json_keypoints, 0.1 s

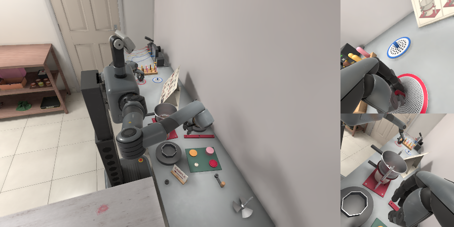R 357 -311 297, 0 0 -100, 9 100 0, 18, tips 17 30 123, 25 64 124, 6 64 124, -14 64 121. L 296 691 26, 0 0 -100, -97 -26 0, 6, tips 17 -34 123, 24 -57 125, 6 -56 124, -13 -52 121. Base. Camera -8 -861 1023, 30 67 -68, 94 -34 8
{"right": {"points": [356.6, -310.3, 417.0, 355.1, -329.4, 297.1, 358.6, -291.9, 297.0], "thumb": [16.9, 29.7, 123.4], "index": [25.0, 63.8, 124.4], "middle": [5.6, 63.9, 124.1], "ring": [-14.1, 64.5, 120.8]}, "left": {"points": [296.8, 691.1, 145.8, 283.9, 687.5, 25.9, 308.8, 694.2, 25.8], "thumb": [16.5, -33.9, 123.2], "index": [24.4, -56.7, 124.7], "middle": [5.6, -55.8, 124.4], "ring": [-13.0, -52.0, 121.1]}, "base": [0.0, 0.0, 0.000]}

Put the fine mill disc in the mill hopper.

{"right": {"points": [356.7, -310.2, 417.0, 355.2, -329.3, 297.1, 358.7, -291.8, 297.0], "thumb": [17.0, 29.6, 123.4], "index": [24.7, 64.5, 124.5], "middle": [5.6, 63.8, 124.1], "ring": [-13.6, 63.9, 120.9]}, "left": {"points": [297.2, 691.3, 148.7, 286.7, 688.3, 28.8, 306.0, 693.5, 28.6], "thumb": [18.5, -45.9, 119.2], "index": [23.4, -49.7, 121.7], "middle": [5.6, -51.0, 122.6], "ring": [-12.5, -51.0, 120.9]}}
